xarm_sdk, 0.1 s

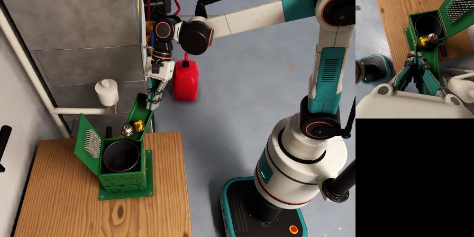R 608 -89 244, 24 46 -85, 88 -47 -1, 2. Camera 578 556 968, -5 -62 -78, -100 8 0
arm.set_servo_cartesian([608.3, -88.7, 244.2, -179.6, -31.4, 61.9])
arm.set_gripper_position(13)

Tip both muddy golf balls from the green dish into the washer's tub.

arm.set_servo_cartesian([623.9, -58.6, 261.8, -180.0, -23.0, 62.1])
arm.set_gripper_position(0)
